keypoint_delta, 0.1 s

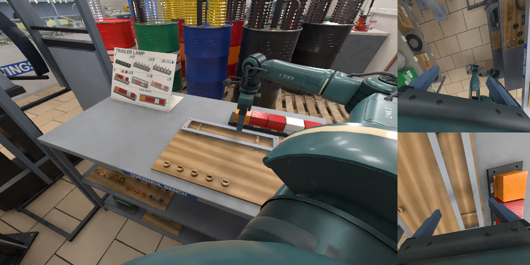R 176 364 516, 0 100 0, 36 0 93, 110. L -515 120 -33, 1 100 1, 77 -1 64, 110. Base. Head -40 40. Camera 476, 0 65 76, 100 0 0

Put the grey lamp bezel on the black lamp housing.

R482523508501500499499500499 L500500500 B500500500 E500500
